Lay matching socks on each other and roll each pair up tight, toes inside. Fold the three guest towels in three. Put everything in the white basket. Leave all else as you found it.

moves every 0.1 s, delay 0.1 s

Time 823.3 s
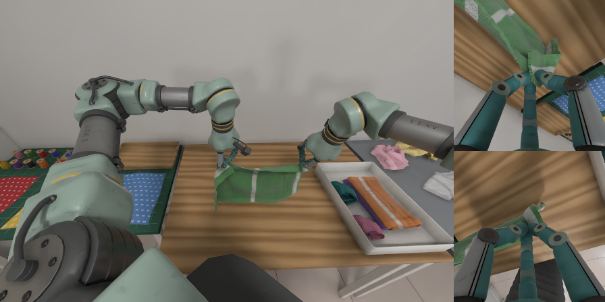C539 R570597359492594533555532423000t500489645i505501648m495497647e603538274 L502597361504599513471514405002t500517647i504499648m494498649e430540350 E537539

R512485517504497499500 L509485509501512504500
R512486516504497499500 L509486509501511504500
R511487514504498499500i477488481m523492482 L508487508501510504500
R509489512504498499500 L507489507500509503500
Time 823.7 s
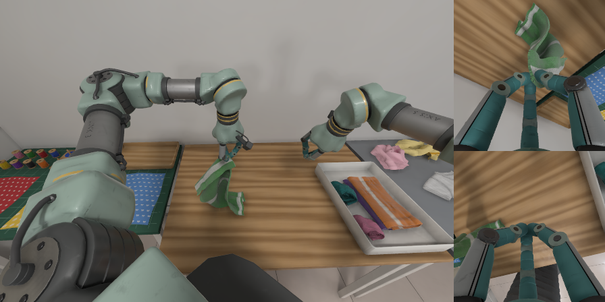C539 R574593365492593537558534426000t500489646i504501648m495498648e601537275 L504593364501599514459513410002t500517647i504499648m494498649e434536351 E537539

R507491509 L506491505500507502500
Rt500508495i485492488m516495489 L504494503500505501500
Rt500501499i494497495m508500496
R501498499501500500500t500499500i496498496m505501497
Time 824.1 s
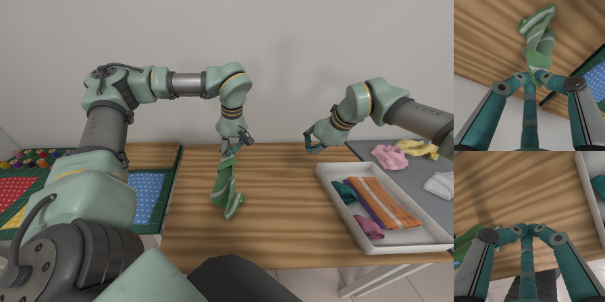C539 R576591369492592539560536428000t500490645i504502648m494499647e599537276 L506591366500599514451512414002t500517647i504499648m494498649e436534351 E537539

Rt500499500i496498497
Rm505500497
Ri496497497
Rt500501501i500500499m500502500
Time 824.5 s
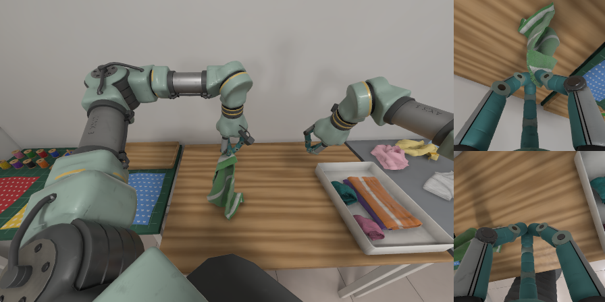C539 R577590369492591540560537429001t500488645i506503647m494500646e599537276 L507590367500599514450512414002t500517647i504499648m494498649e437534351 E537539

hold
Rt500502501
Rt500503500
Rt500504500
